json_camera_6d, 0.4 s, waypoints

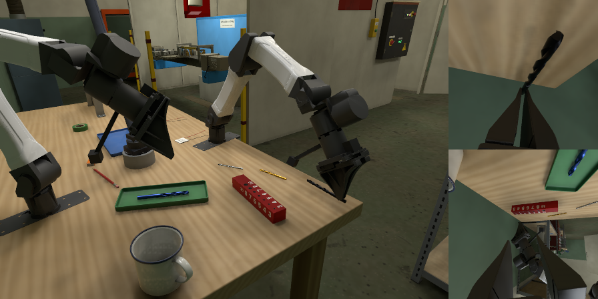R -119 6 579, 79 53 31, -26 -17 95, 42. L 275 108 658, 35 93 -13, 82 -24 51, 7. Camera 1230, -3 -91 -41
{"right": {"position": [-0.119, 0.006, 0.579], "rotation": [-0.552, 0.834, 0.000, -0.256, -0.170, 0.952], "gripper": 0.042}, "left": {"position": [0.275, 0.108, 0.658], "rotation": [-0.445, 0.290, 0.848, 0.823, -0.241, 0.514], "gripper": 0.007}}

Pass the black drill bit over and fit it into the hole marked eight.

{"right": {"position": [-0.119, 0.006, 0.579], "rotation": [-0.552, 0.834, 0.000, -0.256, -0.170, 0.952], "gripper": 0.042}, "left": {"position": [0.277, 0.085, 0.643], "rotation": [-0.430, 0.325, 0.842, 0.823, -0.241, 0.514], "gripper": 0.000}}
